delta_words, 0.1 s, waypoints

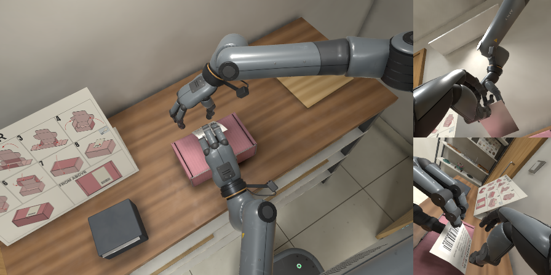R -84 704 442, -6 100 -8, -95 -8 -29, 62, tips 17 7 124, 27 86 125, 6 86 125, -13 40 67. L -32 674 375, -32 33 89, 26 93 -25, 24, tips 17 -25 124, 25 -66 124, 6 -65 124, -13 -40 67. Base. Camera 858, -7 88 48, 100 7 0

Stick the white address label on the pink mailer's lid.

R left 10 near 4 tipnear 1 ccw 1 tipleft 1 open 1t500500500i500500500m500500500r500500500 L right 8 down 8 away 10 tipaway 0 open 1t500500499i500500500m500500500r500499499 B500500500
